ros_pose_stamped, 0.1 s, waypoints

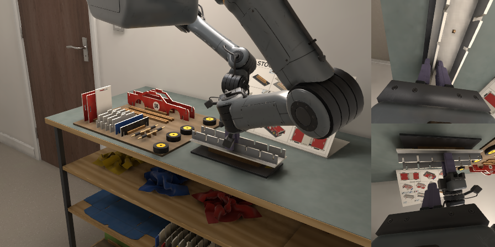R 318 -19 181, 62 55 -56, -67 75 0, 0. L 343 82 66, 0 0 -100, 92 40 0, 18. Base. Camera -360 -893 610, 44 82 -37, 88 -47 0
right_pose: {position: {x: 0.3185, y: -0.0191, z: 0.1806}, orientation: {x: -0.315, y: 0.826, z: 0.166, w: 0.438}}
right_gripper: {position: 0.0000}
left_pose: {position: {x: 0.3425, y: 0.0823, z: 0.0659}, orientation: {x: 0.547, y: 0.837, z: 0.000, w: 0.000}}
left_gripper: {position: 0.0183}
base: {forward: 0.0000, left: 0.0000, turn_left: 0.000}

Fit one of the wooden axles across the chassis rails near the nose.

right_pose: {position: {x: 0.3185, y: -0.0192, z: 0.1803}, orientation: {x: -0.316, y: 0.827, z: 0.167, w: 0.435}}
right_gripper: {position: 0.0004}
left_pose: {position: {x: 0.3425, y: 0.0823, z: 0.0959}, orientation: {x: 0.548, y: 0.837, z: -0.003, w: -0.002}}
base: {forward: 0.0003, left: -0.0004, turn_left: 0.000}
